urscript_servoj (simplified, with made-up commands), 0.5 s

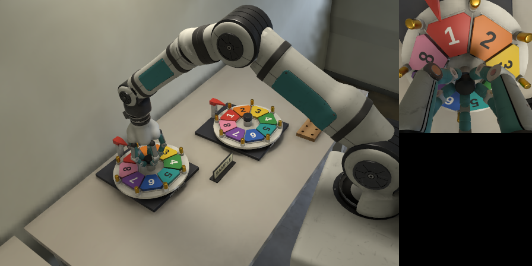R joints 6 51 78 0 51 165, 694 -63 86, 0 0 -100, -99 -16 0, 31, tips 0 -24 147, 22 -7 147, 13 19 147, -15 18 147, -23 -8 147. Torso joints 708. Base. Camera 84 635 912, 40 -66 -63, -89 -46 -7
servoj([0.0998, 0.8932, 1.3670, 0.0003, 0.8832, 2.8765])
rq_move(206)
set_thumb([0.000, -0.024, 0.147])
set_index([0.022, -0.007, 0.147])
set_middle([0.013, 0.019, 0.147])
set_ring([-0.015, 0.018, 0.147])
set_little([-0.023, -0.008, 0.147])
set_torso([0.708])
set_base([0.000, 0.000, 0.0000])

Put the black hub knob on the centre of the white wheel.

servoj([0.1004, 0.8929, 1.3677, -0.0002, 0.8788, 2.0145])
rq_move(194)
set_thumb([0.000, -0.026, 0.146])
set_index([0.025, -0.009, 0.146])
set_middle([0.015, 0.021, 0.146])
set_ring([-0.016, 0.022, 0.146])
set_little([-0.026, -0.009, 0.146])
